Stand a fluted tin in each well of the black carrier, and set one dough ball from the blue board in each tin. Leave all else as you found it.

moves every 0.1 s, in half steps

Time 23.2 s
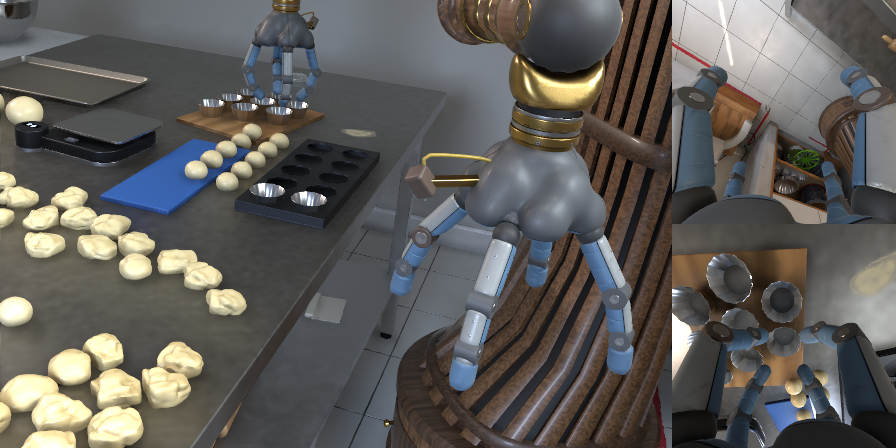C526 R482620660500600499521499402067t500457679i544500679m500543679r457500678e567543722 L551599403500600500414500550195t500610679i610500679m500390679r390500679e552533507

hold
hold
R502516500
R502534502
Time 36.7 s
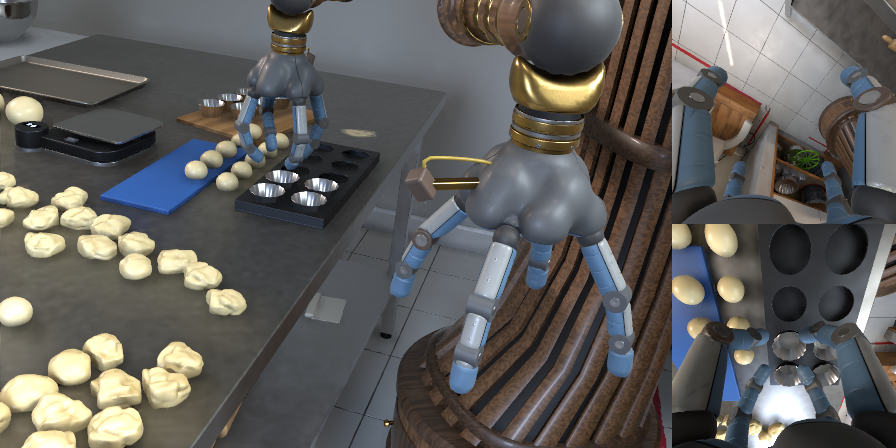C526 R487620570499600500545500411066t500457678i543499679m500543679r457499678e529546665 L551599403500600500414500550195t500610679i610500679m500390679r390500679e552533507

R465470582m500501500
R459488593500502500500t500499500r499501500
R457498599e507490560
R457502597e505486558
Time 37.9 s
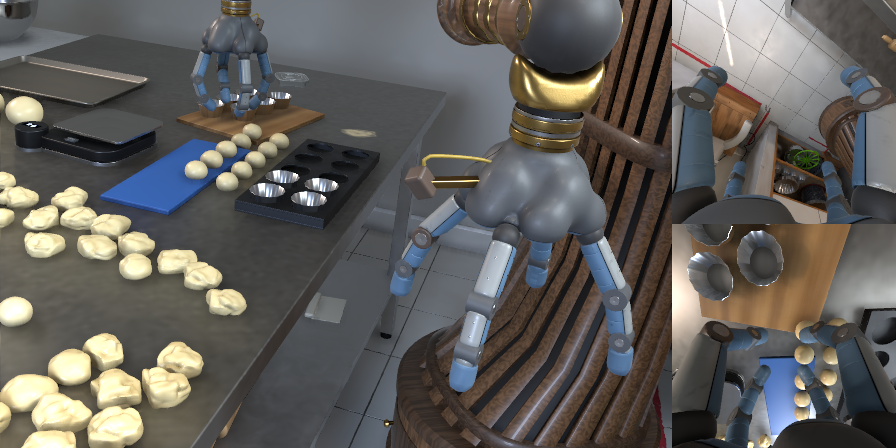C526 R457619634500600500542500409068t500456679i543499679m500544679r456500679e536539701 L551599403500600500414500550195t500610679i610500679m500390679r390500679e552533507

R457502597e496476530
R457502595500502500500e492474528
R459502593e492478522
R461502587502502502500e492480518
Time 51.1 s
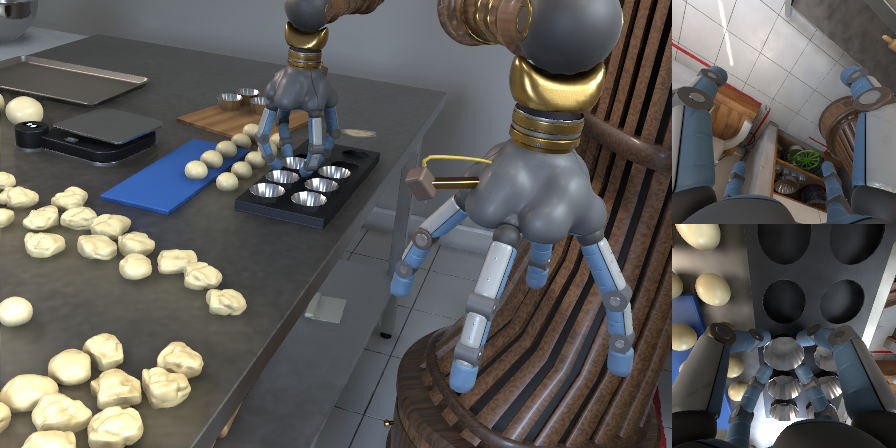C526 R495630582500600501546501411060t500460679i538500679m500540679r461500679e539552677 L551599403500600500414500550195t500610679i610500679m500390679r390500679e552533507

R500494502t500498500i502500500m500502500r498500500
R500488502t500497500i503500500m500503500r498500500
R502472504r498500500
R500454508t500499500i504500500m500503500r497500500
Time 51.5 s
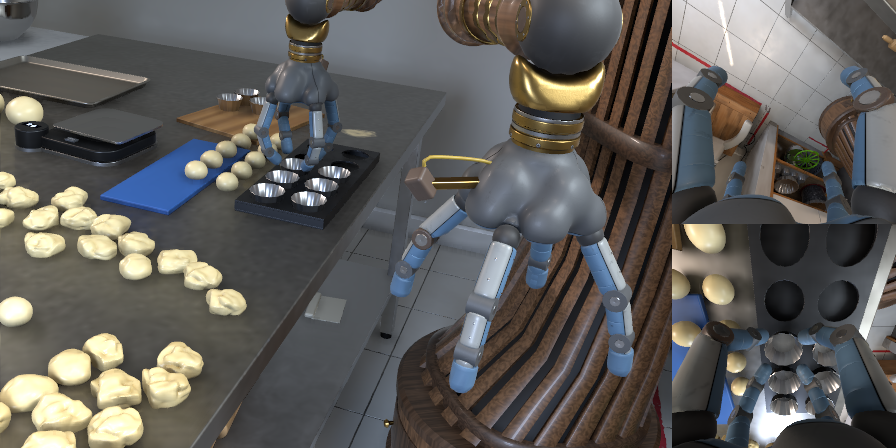C526 R495625583499600501546501411066t500457679i541500679m500542679r459500679e539551677 L551599403500600500414500550195t500610679i610500679m500390679r390500679e552533507

R488450530498502500500
R475454556r498500500
R467470580500502500500t500499500
R461486591500504498500e503480556
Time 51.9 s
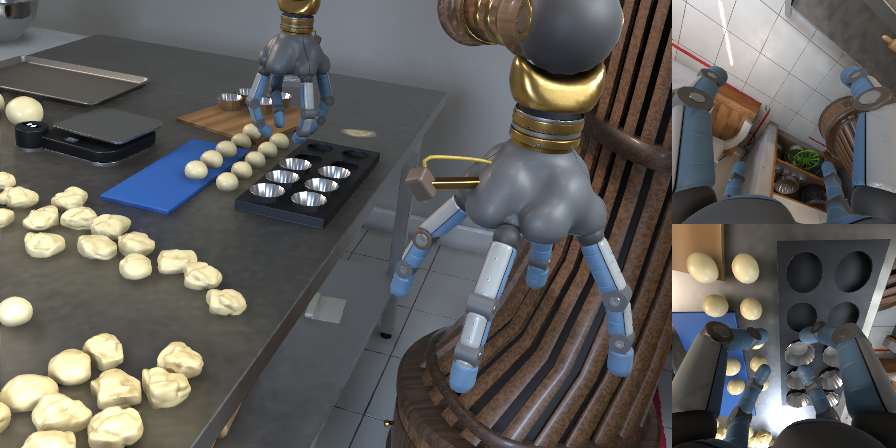C526 R489617596499600500544500410068t500457679i543500679m500544679r457500679e539549686 L551599403500600500414500550195t500610679i610500679m500390679r390500679e552533507

R459496595500504498500
R459502597
R459502595502502500500
R459502595502504500500
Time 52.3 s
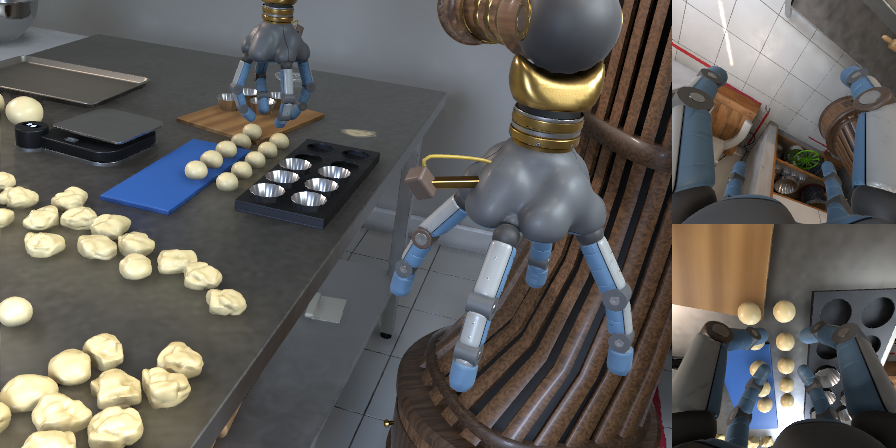C526 R479618617500600500542500409068t500456679i543500679m500544679r457500679e542545699 L551599403500600500414500550195t500610679i610500679m500390679r390500679e552533507

R461504595500504500500
R461502595500504500500
R459502593
R459502593500502500500
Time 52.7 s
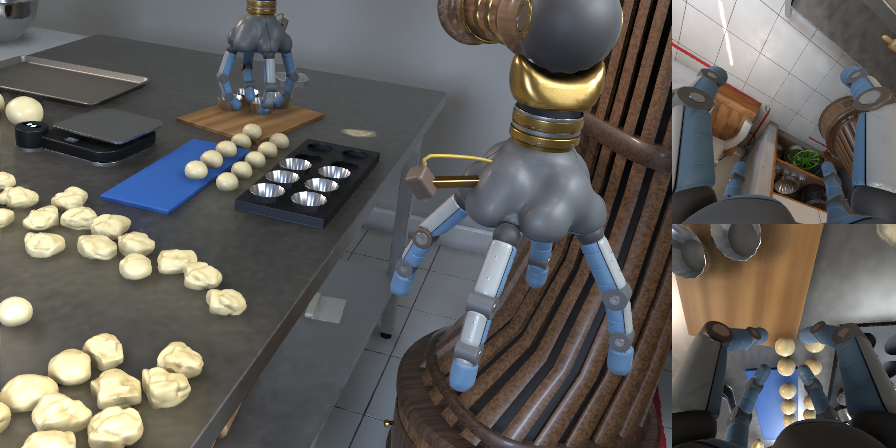C526 R470619638500600500540500408068t500456679i543500679m500544679r457500679e546542709 L551599403500600500414500550195t500610679i610500679m500390679r390500679e552533507

R459502595500504500500
R461502593
R461502595502504502500e496474530
R461502593
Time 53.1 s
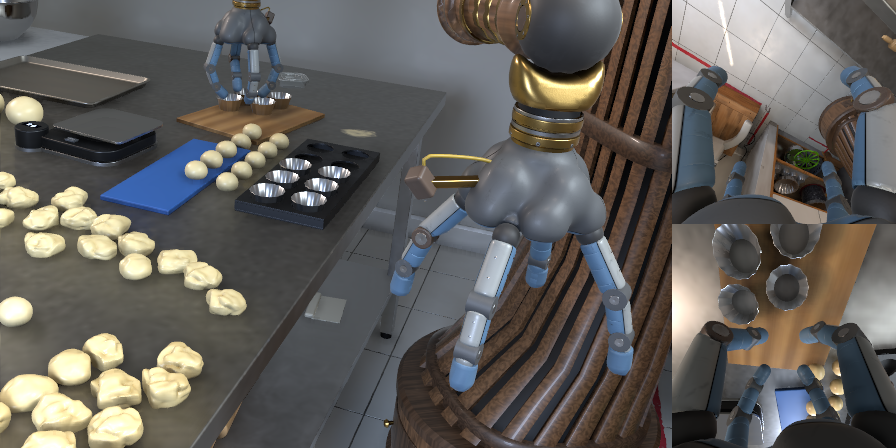C526 R460620660500600500538500407068t500456679i543500679m500544679r457500679e547537716 L551599403500600500414500550195t500610679i610500679m500390679r390500679e552533507

R461502591500504500500
R463502585
R471500570502502502500
R481498546
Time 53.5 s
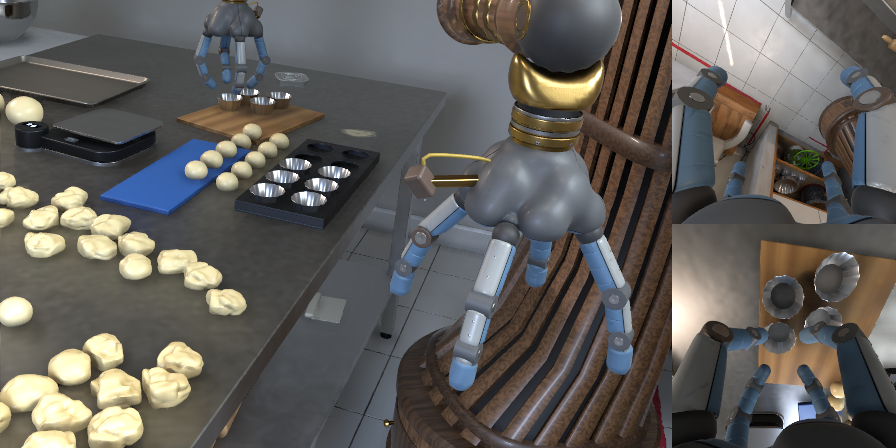C526 R452620676500600500536500407068t500456679i543500679m500544679r457500679e546533720 L551599403500600500414500550195t500610679i610500679m500390679r390500679e552533507

R492500522
hold
hold
hold
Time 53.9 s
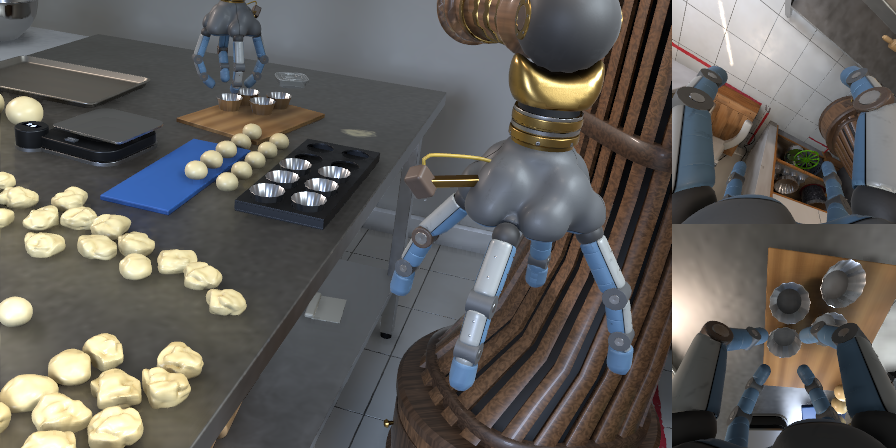C526 R452620678500600500536500407068t500456679i543500679m500544679r457500679e546532721 L551599403500600500414500550195t500610679i610500679m500390679r390500679e552533507

hold
hold
R504514500
R504532502
R502538500
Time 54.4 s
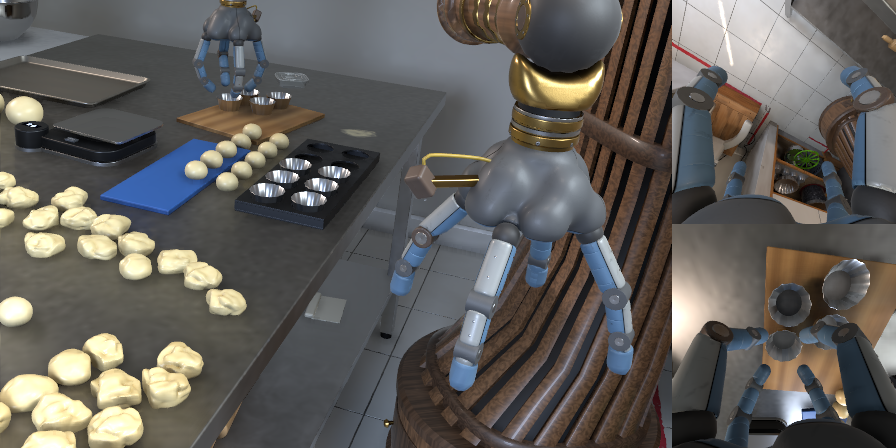C526 R452624678500600500536500407068t500456679i543500679m500544679r457500679e546533720 L551599403500600500414500550195t500610679i610500679m500390679r390500679e552533507

R502532500
R502516500
R502502500
hold
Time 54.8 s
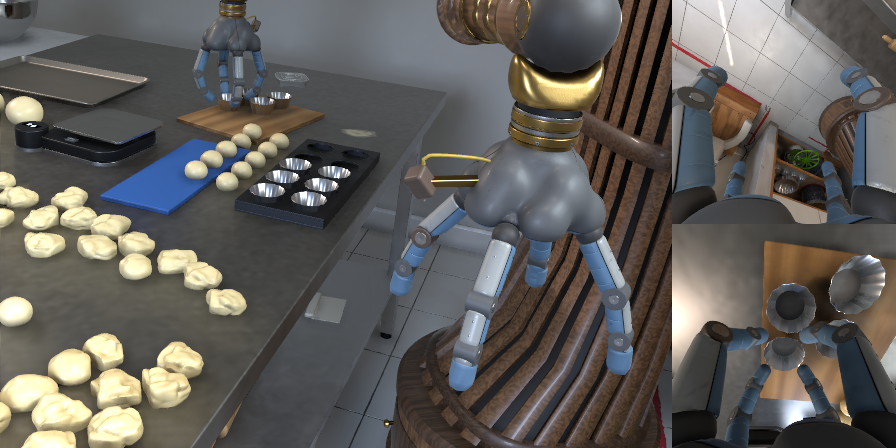C526 R452629679500600500536500407068t500456679i543500679m500544679r457500679e546535718 L551599403500600500414500550195t500610679i610500679m500390679r390500679e552533507

R502498500
Rt500502500i497500500m500497500r503500500
Rt500504500i495500500m500494500r505500500
Rt500504500i495500500
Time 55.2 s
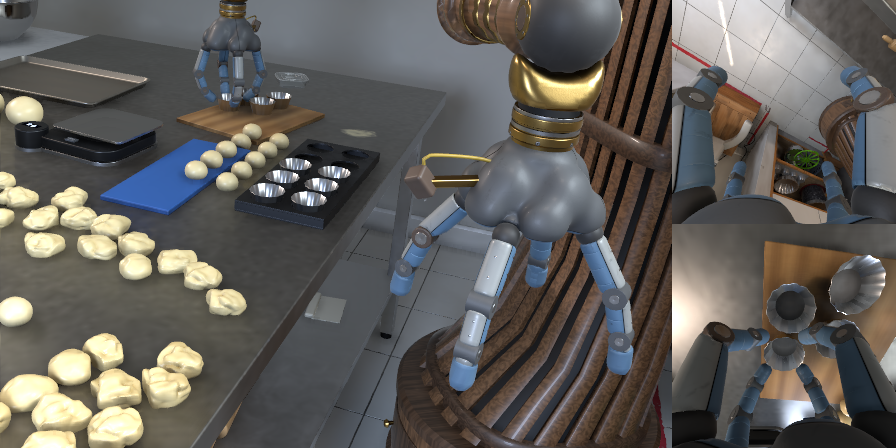C526 R452629679500600500536500407062t500459679i540500679m500540679r460500679e546535718 L551599403500600500414500550195t500610679i610500679m500390679r390500679e552533507

Rt500504500i495500500m500494500r505500500
Rt500504501i499500500r500501500
Rt500501500i498500499m500497499r502501499
Rt500502498i493500497m500494497r507501497
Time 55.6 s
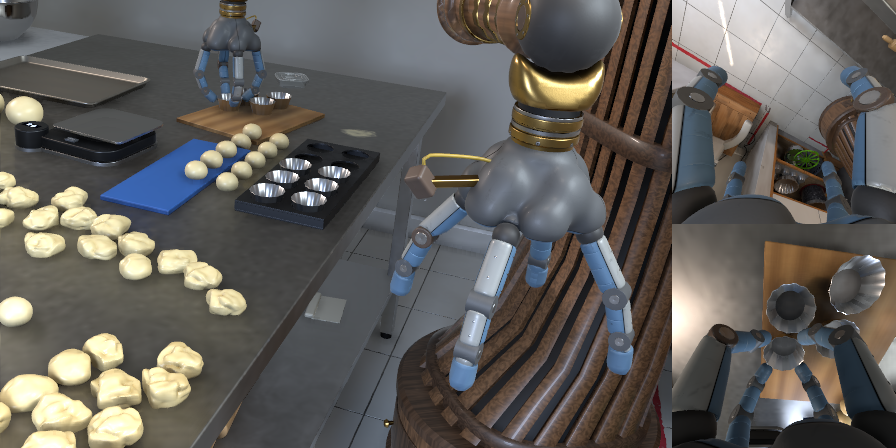C526 R452629679500600500536500407057t500461679i539500679m500538679r461500679e546535718 L551599403500600500414500550195t500610679i610500679m500390679r390500679e552533507

Rt500503498i491500497m500492497r509500497
R502494500i492500497
R504474498i493500498m499494498r507500498
R506454494e494484514
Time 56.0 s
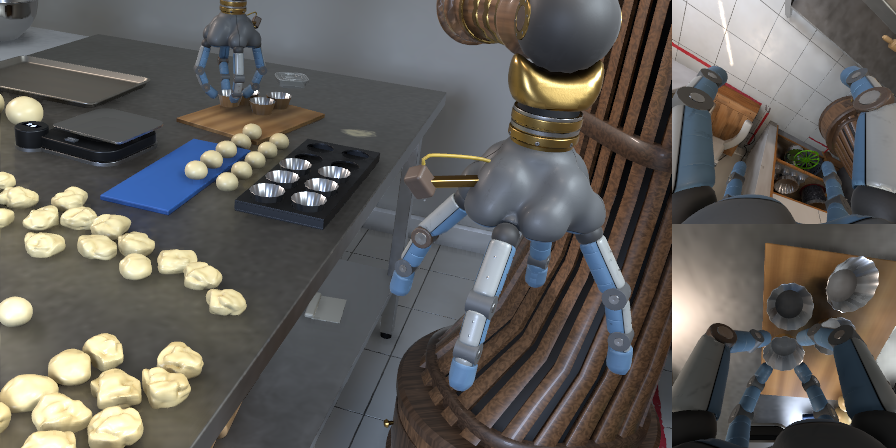C526 R452625678500600500536500407055t500461678i538500679m500536679r462499679e546534719 L551599403500600500414500550195t500610679i610500679m500390679r390500679e552533507

R522448474
R541452453
R555466431498498498500
R563482421500496498500
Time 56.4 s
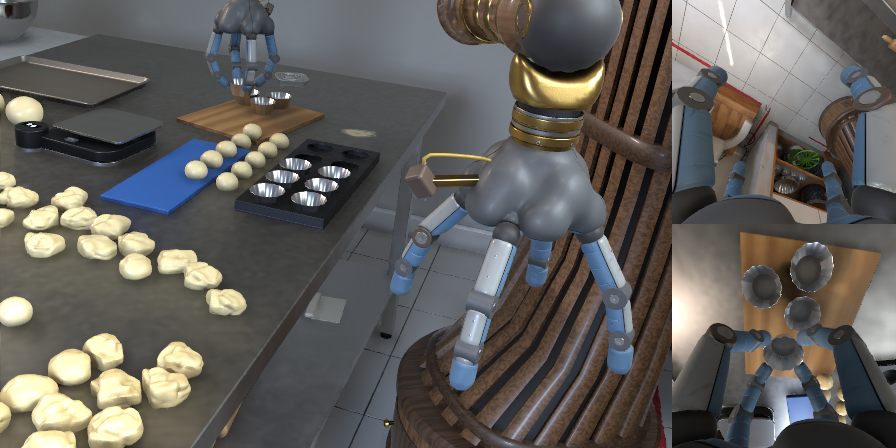C526 R461616667499600500537500407055t500461678i538500679m500536679r462499679e550535721 L551598403500600500414500550195t500610679i610500679m500390679r390500679e552533507

R567494417500496498500
R567498417
R567500417500496500500
R565500419500496500500e504520478
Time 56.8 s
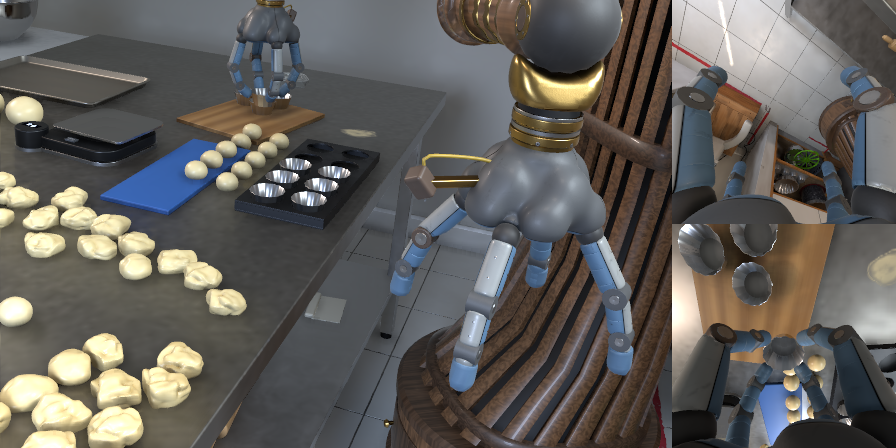C526 R476616648499600500539501408055t500461678i538500679m500536679r462499679e554541718 L551599403500600500414500550195t500610679i610500679m500390679r390500679e552533507

R567498419
R567498419498496498500
R565500419
R565500419
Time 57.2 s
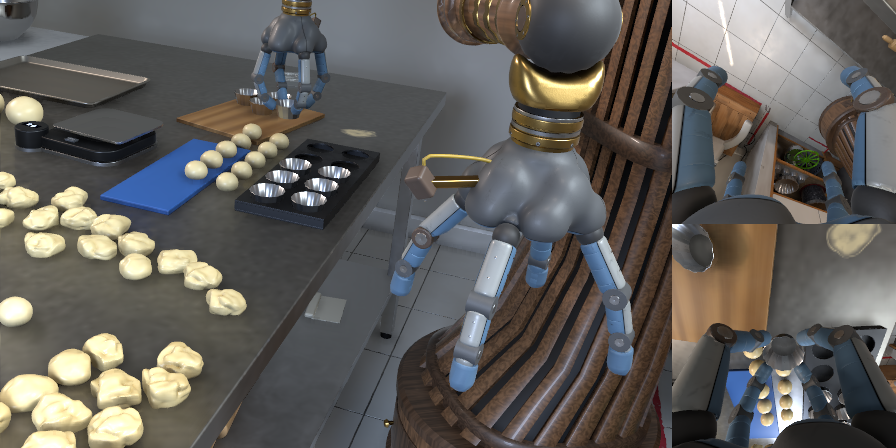C526 R490616630500600500541500409055t500461678i538500679m500536679r462499679e556546712 L551599403500600500414500550195t500610679i610500679m500390679r390500679e552533507

R567498417500496500500
R567498419
R565500419500496498500
R565502421
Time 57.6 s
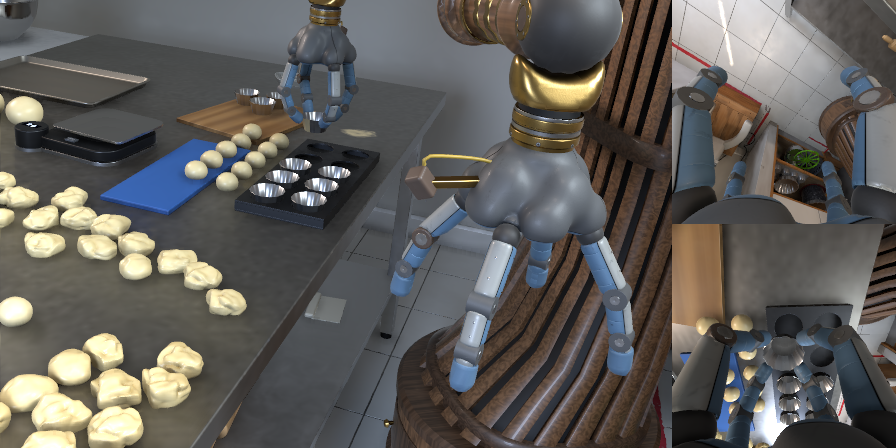C526 R504616611500600500543500410055t500461678i538500679m500536679r462499679e556551704 L551599403500600500414500550195t500610679i610500679m500390679r390500679e552533507

R565506421498498500500
R563514423498496500500
R553532437e509526450
R541548453
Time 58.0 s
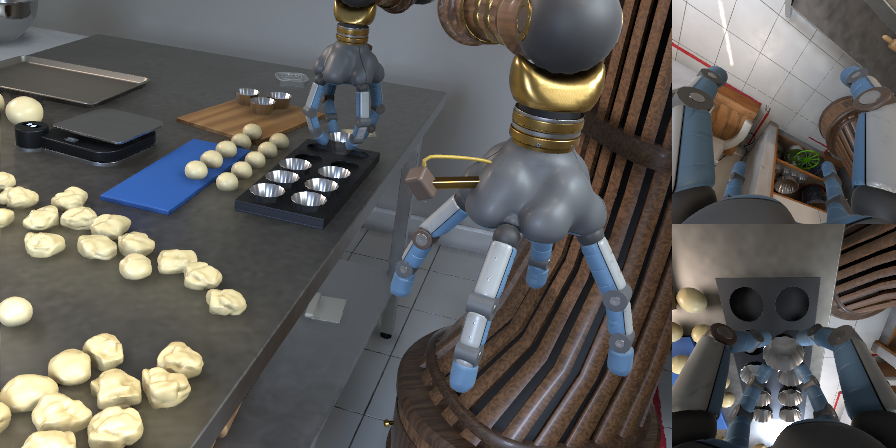C526 R517622596500600500545500411055t500461678i538500679m500536679r462499679e557556693 L551599403500600500414500550195t500610679i610500679m500390679r390500679e552533507

R522552474
R508544496
R502524504
Rt500504498i494499498m499495498
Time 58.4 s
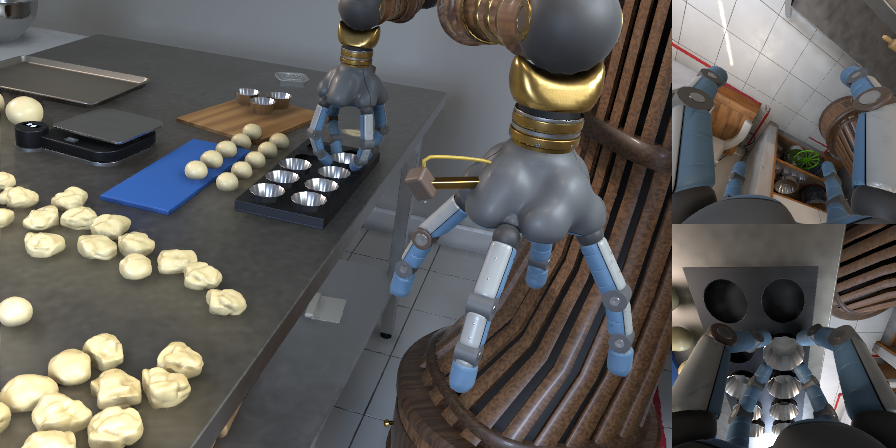C526 R519630594500600500545500411055t500461678i538500679m500536679r462499679e558558690 L551599403500600500414500550195t500610679i610500679m500390679r390500679e552533507

hold
hold
R502500500t500503499i495499498m499496498r506500498
Rt500501500i498500500m500499500r502500500
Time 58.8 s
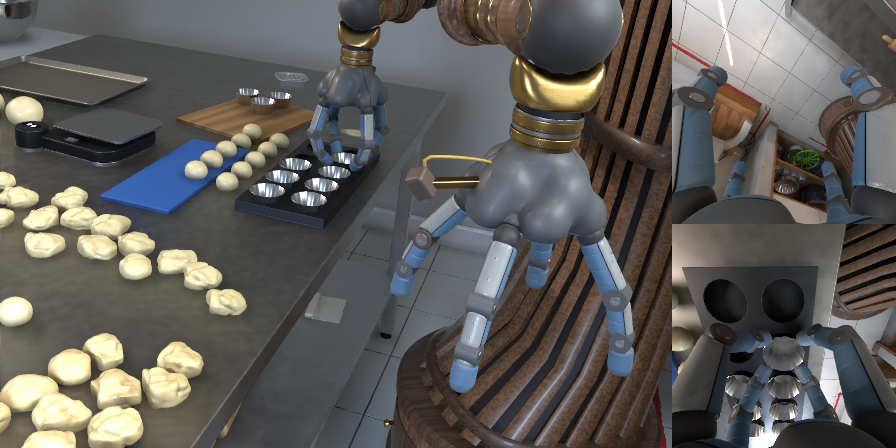C526 R519630594500600500545500411056t500461678i538500679m500537678r462499679e558558690 L551599403500600500414500550195t500610679i610500679m500390679r390500679e552533507

R500500502t500499500i501500500m500501500r499500500
R500498502t500499500i501500500m500501500r499500500
R502494502t500498500i502500500m500502500r498500500
R502490502t500497500i503500500m500503500r498500500
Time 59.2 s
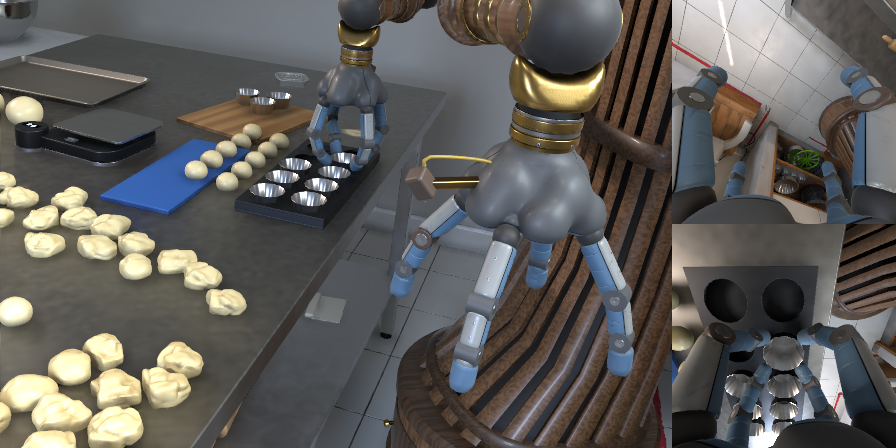C526 R519629594500600500545500411060t500459678i540500679m500538679r460499679e558558690 L551599403500600500414500550195t500610679i610500679m500390679r390500679e552533507

R500472504r497500500
R498454508i503500500m500505500
R486450530500502500500r498501500
R469456556500506500500e500486532
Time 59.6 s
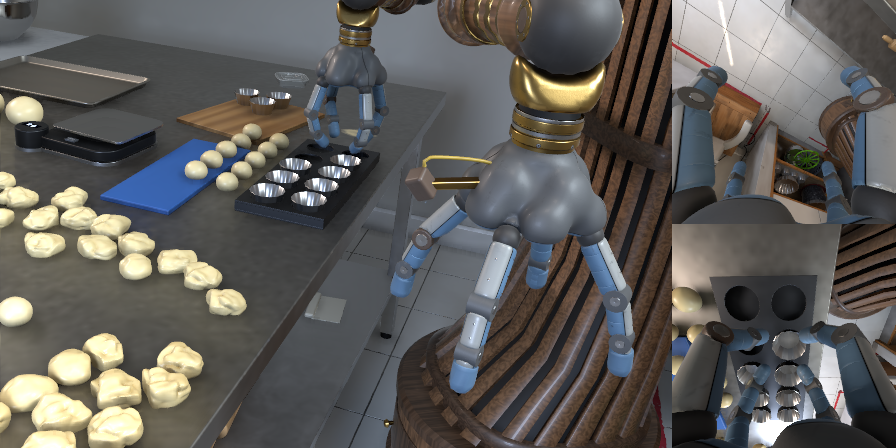C526 R516620598500600500544500410066t500457678i543500679m500543679r457499679e557557693 L551599403500600500414500550195t500610679i610500679m500390679r390500679e552533507

R457470577500508500500t500499501e507482546
R453486589500510500500e507478552
R449498593500510500500t500499500e509476552
R449502593500510500500e509478548
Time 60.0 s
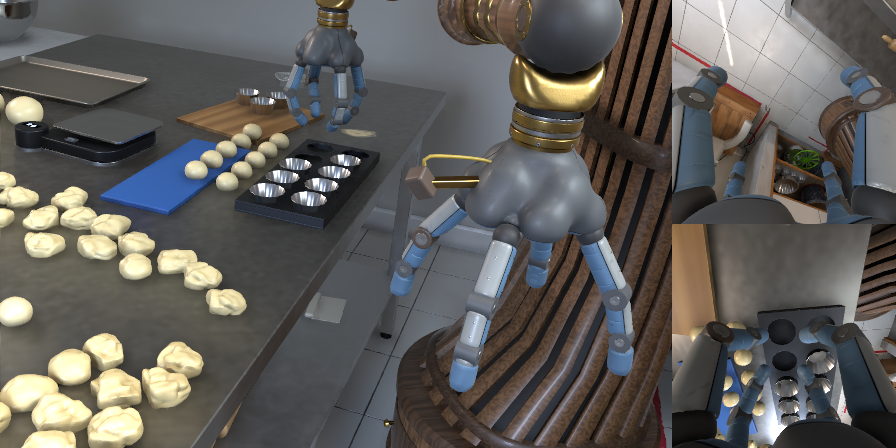C526 R505617617500600499537499407068t500456679i543500679m500544679r457500679e560552705 L551599403500600500414500550195t500610679i610500679m500390679r390500679e552533507

R449504593502510500500e509478544
R451504593502510500500e509478540
R451502591500510500500e507478536
R449504591500510500500e506480534
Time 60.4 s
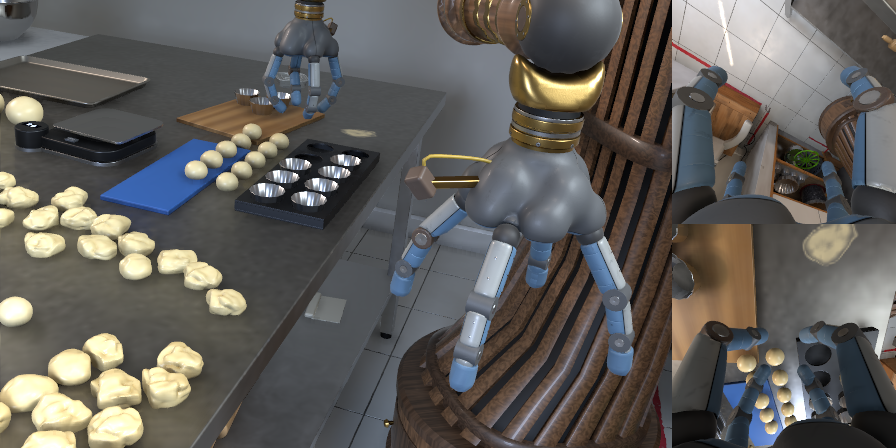C526 R493618638500600500530500405068t500456679i543500679m500544679r457500679e563547715 L551599403500600500414500550195t500610679i610500679m500390679r390500679e552533507

R449504591500510500500e504480528
R451502593500510500500e502480526
R451502591500510502500
R449504591502510502500
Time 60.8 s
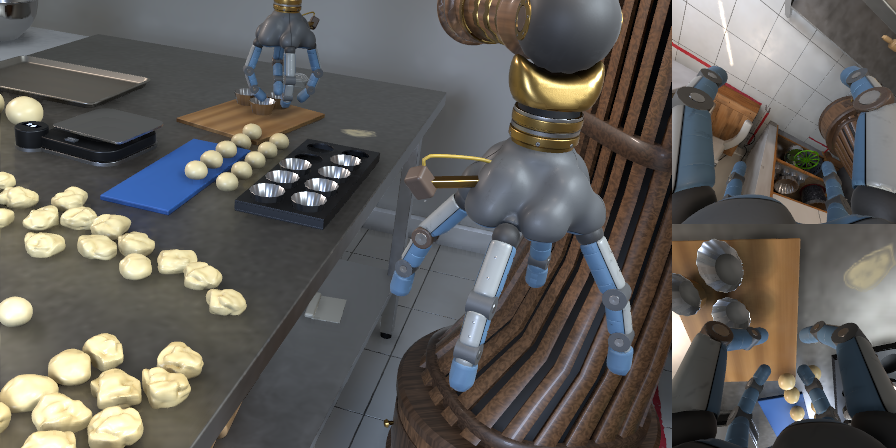C526 R481619658500600499522499402068t500456679i543500679m500544679r457500679e564543722 L551599403500600500414500550195t500610679i610500679m500390679r390500679e552533507

R451502589502508500500
R453502583500508500500
R465502566500508502500
R477500546
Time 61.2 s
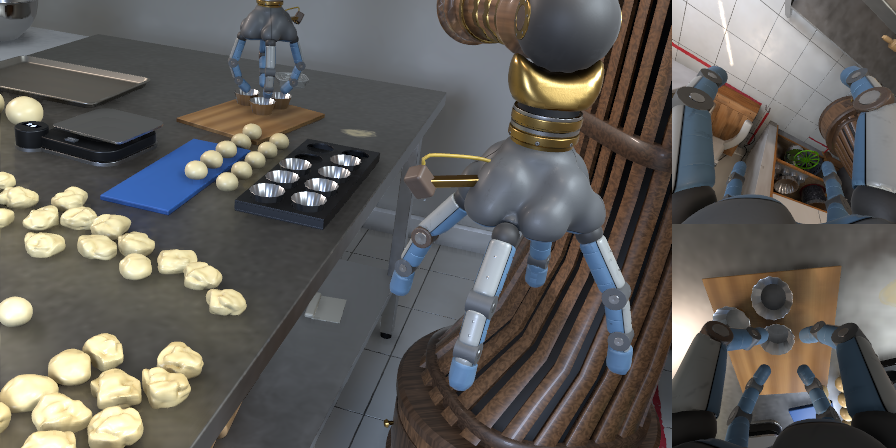C526 R472620675500600499517499401068t500456679i543500679m500544679r457500679e563539726 L551599403500600500414500550195t500610679i610500679m500390679r390500679e552533507

R490498524502502502500
hold
hold
R502498498
